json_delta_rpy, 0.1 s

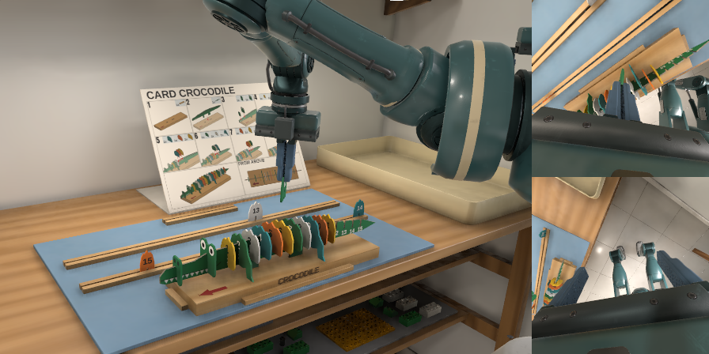R 415 39 329, 0 0 -100, 0 -100 0, 110. L 248 488 169, 1 1 -100, 1 -100 -1, 2. Base. Camera -684 311 469, 93 21 -31, 24 -97 4

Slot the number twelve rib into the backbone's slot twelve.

{"left": {"position": {"x": 4.3, "y": -19.3, "z": -0.1}, "rotation": {"roll": 0.2, "pitch": -0.2, "yaw": 8.1}, "grip": 0.00}}
